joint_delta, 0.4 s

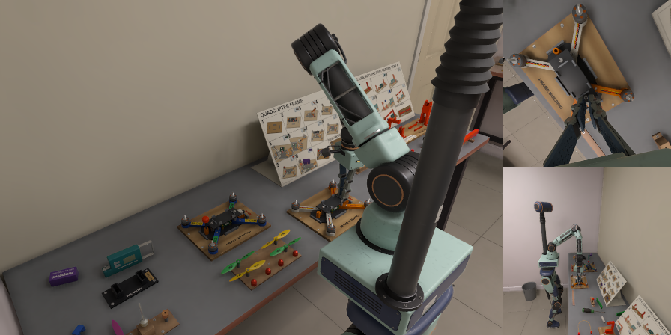R joints 0 49 -49 121 62 40 17, 342 -260 64, 0 0 -100, 95 -31 0, 9. Torso joints 429. Base. Camera -277 664 833, 66 -54 -53, -64 -77 -1

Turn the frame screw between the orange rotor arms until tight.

R542469562490432461192498 B500500500
